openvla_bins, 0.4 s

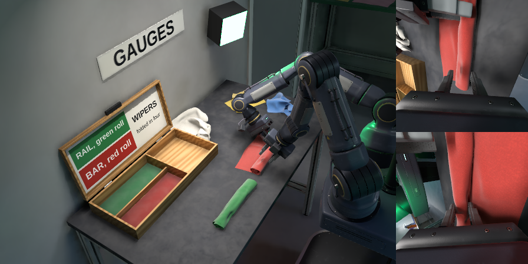R 325 45 1598, 65 76 8, -52 36 77, 28. L 276 96 1485, -34 54 77, 75 65 -12, 39. Base. Camera 1068, -7 -79 -62

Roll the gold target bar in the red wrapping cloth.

127 127 128 119 137 118 17 123 138 143 143 114 144 90 128 128 128
